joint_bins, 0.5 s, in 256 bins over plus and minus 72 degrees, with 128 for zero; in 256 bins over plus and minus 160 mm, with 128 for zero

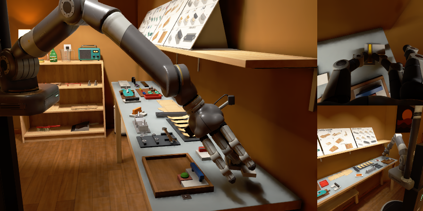R joints 33 54 1 72 32 21 29, 806 -399 86, 63 -15 -77, -18 -98 4, 7, tips 0 -17 175, 30 98 175, 0 14 177, -30 95 176. Torso joints 723. Base. Camera 552 -1150 419, 5 97 -24, 100 -5 1

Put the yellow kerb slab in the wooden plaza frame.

88 118 84 155 135 111 190 0 128 129 128 128 126 129 128 127 127 128 128 128 129 128 128 128
